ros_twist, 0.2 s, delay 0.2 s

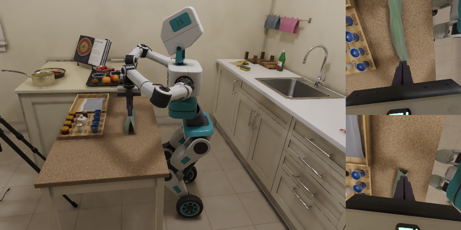R 387 42 132, 0 0 -100, -100 -10 0, 2. L 364 279 132, 0 0 -100, -100 -10 0, 2. Base. Camera 179 1539 744, -5 -90 -44, -100 3 4

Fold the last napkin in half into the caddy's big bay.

right_twist: {linear: {x: 0.036, y: -0.061, z: 0.064}, angular: {x: 0.01, y: -0.03, z: 0.04}}
right_gripper: {position: 0.000}
left_twist: {linear: {x: 0.028, y: -0.066, z: 0.068}, angular: {x: 0.03, y: -0.04, z: 0.04}}
left_gripper: {position: 0.000}
cmd_vel: {linear: {x: 0.000, y: 0.000}, angular: {z: 0.00}}
